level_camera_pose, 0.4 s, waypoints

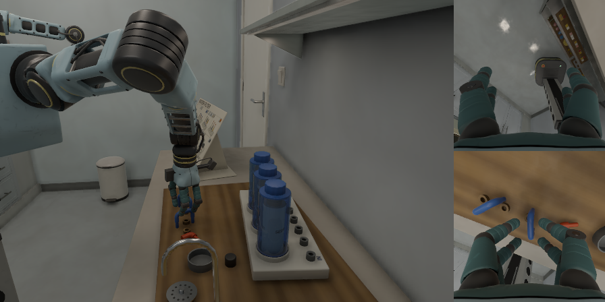R -119 398 719, -7 99 12, 51 14 -85, 28, tips 18 -22 131, 19 22 131, -19 22 131, -19 -22 131. L -594 145 1217, 0 100 0, 84 0 -54, 112, tips 19 66 131, 19 -66 131, -19 -66 131, -19 66 131. Base. Camera 470, 0 32 95, 100 0 0
R470599430493599512551514415028t500500500i500500500m500500500r500500500 L351536554500600500584500446112t500500500i500500500m500500500r500500500 B500500500

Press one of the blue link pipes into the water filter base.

R470604430493599512550514415028 L352536554500600500584500446112
